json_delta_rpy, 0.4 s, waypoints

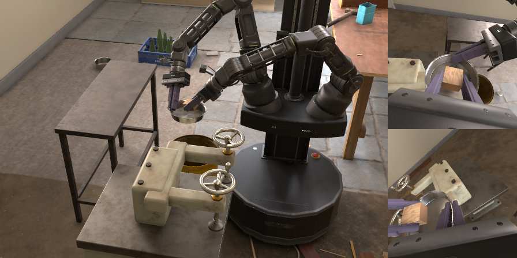R 315 -493 779, 76 3 -65, -24 -91 -33, 6. L 336 -412 814, -15 -65 -74, -98 22 0, 42. Camera 1835 -93 1746, -81 -16 -56, -20 98 0

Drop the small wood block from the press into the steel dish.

{"right": {"position": {"x": -0.2, "y": 0.3, "z": 0.8}, "rotation": {"roll": 0.3, "pitch": -0.2, "yaw": 0.0}, "grip": 0.00}, "left": {"position": {"x": -0.5, "y": -3.7, "z": -15.5}, "rotation": {"roll": -0.2, "pitch": 0.0, "yaw": 0.2}, "grip": 0.29}}
